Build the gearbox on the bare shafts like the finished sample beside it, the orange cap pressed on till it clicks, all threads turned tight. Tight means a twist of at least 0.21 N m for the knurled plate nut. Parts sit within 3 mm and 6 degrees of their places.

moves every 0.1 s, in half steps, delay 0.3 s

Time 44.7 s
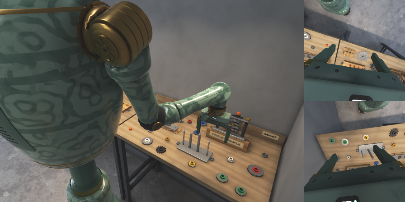C529 R561637412499600500415499553110e496588381 L391623504500600501415500553110e332556463

hold
B501504498
B504513494
L498500501 B508526488
B511537483
B514545479
B516550477
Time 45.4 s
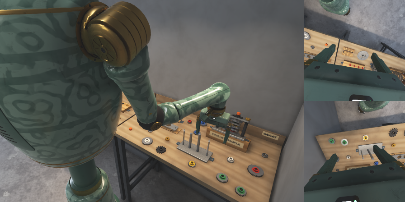C529 R560638412499600500415499553110e495588383 L391623505500600501415500553110e331556466

B516550477
B514545479
R502500496 B512537482
B508527487
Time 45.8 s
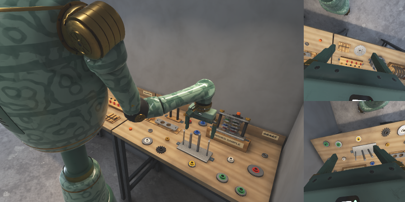C529 R547637420499600500419500559110e483588393 L385623525501600501419500559110e324556485

B504514494
hold
hold
hold
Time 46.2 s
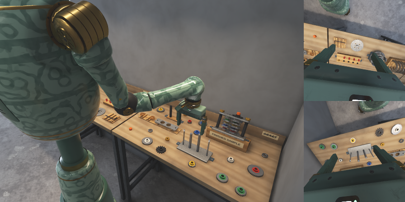C529 R539637427499600500422500562110e472588403 L382623539501600500422500563110e319556504

hold
hold
hold
R504498499500496497500
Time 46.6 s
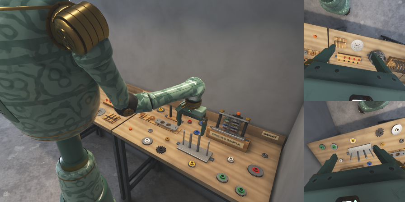C529 R540638425499600500422499562110e472588404 L383623538500600501422500563110e319556505

R512494498499488493500
R518486503497476487500
R525478508495464478500
R531470516493452472500e496508483
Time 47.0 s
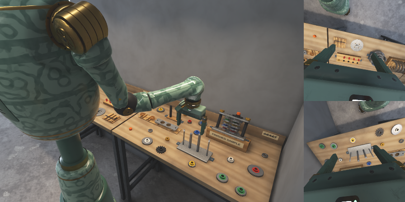C529 R540637426501600500420501561110e472588404 L382623538500600501422500563110e319556505

R536460525491440466500e495508478
R539450535488430460500e492508478
R536438551487418452500e490510475
R525426569481408445500e487512472
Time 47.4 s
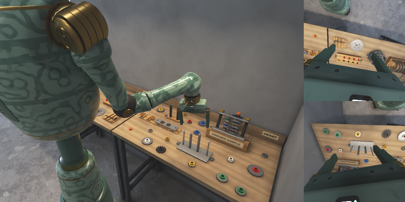C529 R546632429517598498408517535110e471589402 L382623539500600501422500563110e319556505

R508414592476400439500
R487400608473392432500
R481378619463388417500e497510464
R491348610450396397500e517504471
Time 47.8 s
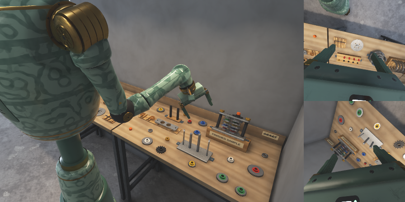C529 R553618441550586508418550473110e469591397 L382623538500600501422500563110e319556505

R499318601435408375500e538496477
R484300601425420357500e555490479
R442302603421432345500e560486479
R391310604422442334500e562482481
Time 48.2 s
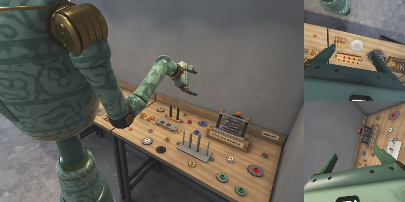C529 R551590465578550537504556417110e469592390 L382623538500600501422500563110e319556505

R349328612432452331500e557478500
R318344625449462333500e552472538
R297364631469468337500e544464567
R280392622480472339500e538456582
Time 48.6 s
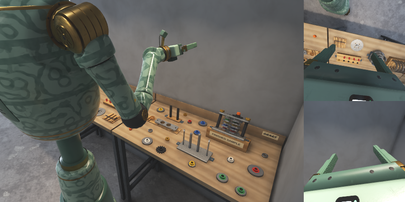C529 R535550487573487567558459429110e481589387 L382623538500600501422500563110e319556505

R263430605489476334500e537448583
R263476579496478333500e533444579
R272520559503478330500e531436576
R297562541512478331500e528432573
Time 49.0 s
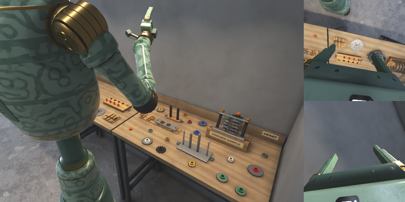C529 R492524514514451586484413453110e490582399 L382623539500600501422500563110e319556505

R336602530514476334500e529428567
R384628522517474337500e525424562
R440642518517472340500e521420558
R490644513518470344500e517420553
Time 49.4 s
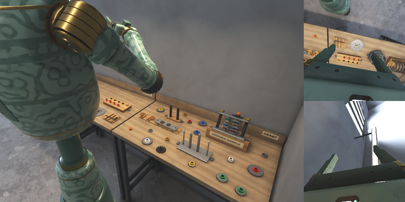C529 R450529525454468583422471445110e496570414 L382623538500600501422500563110e319556505

R539630513512470353500e514422546
R577612512509470362500e509426539
R605586512503472371500e505428535
R623558511498474380500e503432529
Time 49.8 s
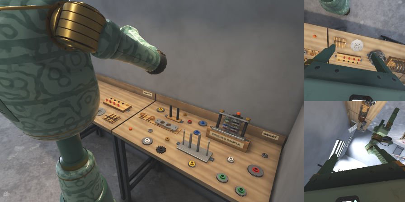C529 R435561529438538568467567433110e500555426 L382623538500600501422500563110e319556505

R629530506495478393500e502442522
R625510504493480403500
R608496500492484417500
R586488495490486431500
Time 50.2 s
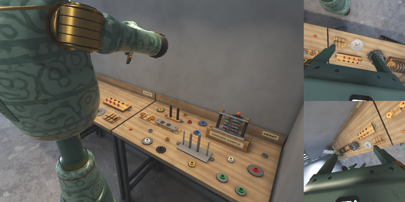C529 R454577531473575561538566435110e502541433 L382623538500600501422500563110e319556505

R562486491490486444500e496478508
R542488492490488456500e495488507
R528490493492490468500e495490507
R516492495495494481500e498496501
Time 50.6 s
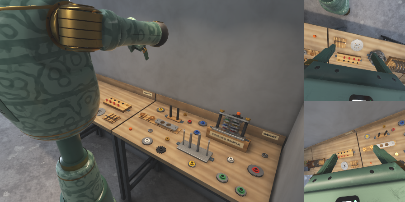C529 R479577531519582554579520442110e502531436 L382623538500600501422500563110e319556505

R505496496498498491500e498498501
hold
hold
hold
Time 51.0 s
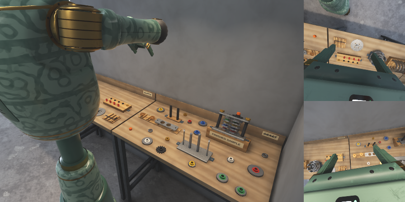C529 R485576530532579552585500447110e501529437 L382623538500600501422500563110e319556505

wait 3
R500498497
hold
hold
L503498500500502500460
L512490506498512501460
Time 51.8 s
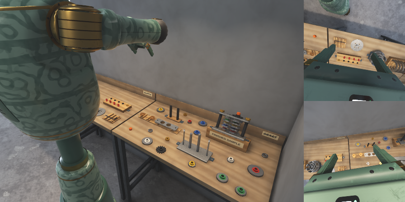C529 R485576529533579552585500447110e501529437 L382623538500600501422500563110e319556505

L527478514495526504460
L547464526492544506471
L562454535492558509500
L572446542493568511500
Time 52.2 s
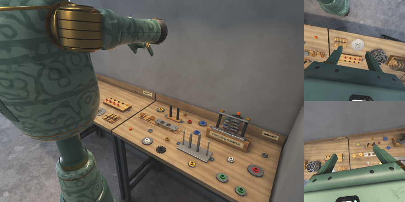C529 R484576529533579552585500447110e501529437 L384622539500600500426500567070e320556505

L575442545494572512500
L576440546496574514500
L575440548499572514500
L575440548501572514500
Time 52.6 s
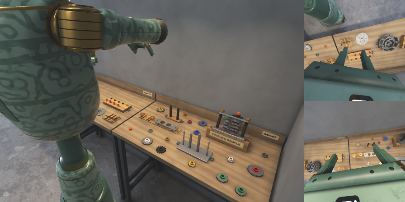C529 R485576529533579552585500447110e501529437 L397612547492600496462500592041e335558513

L576440549501572514500e609478514
L577440551504574515500
L579440549507574515500
L580440551510574512500
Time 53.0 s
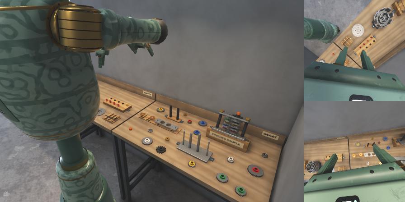C529 R485576529533579552585500447110e501529437 L413599557480598502514500599041e358554520

L577442551510572510500
R499500498 L578442552512572508500
L581444553513572507500
L584442553517574505500
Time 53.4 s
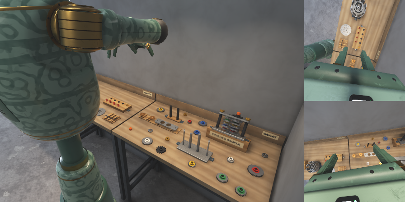C529 R485576529533579552585500447110e501529437 L430586568476595519563501577041e380548520

L584442553518574503500
L583444551517570502500
L576450546514564499500
L560460536512550498500
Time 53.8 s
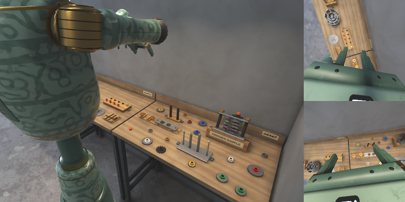C529 R485576529533579552585500447110e501529437 L448574578486591538594501534041e394537519

L540474524509534498500
L520488512506518498500
hold
L500500503
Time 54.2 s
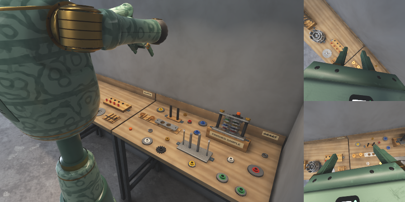C529 R485576529533579552585500447110e501529437 L462564586502588548600501494041e403526516

hold
hold
hold
L499500498
